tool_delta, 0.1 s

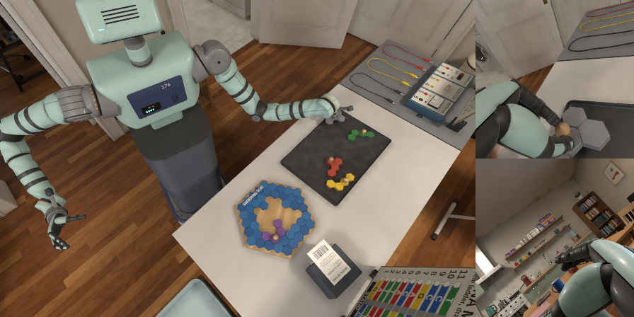R -549 783 221, 98 -13 -12, -15 -22 -96, 81, tips 13 -10 103, 18 89 104, 3 90 105. L 395 871 750, 43 90 -2, -4 0 -100, 4, tips 13 -27 104, 13 -49 106, 6 -37 56. Base. Camera 930, -3 85 52, 100 4 0

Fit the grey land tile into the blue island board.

R500500500 L504500491500500500496t501493498i501507498m500500499 B500500500
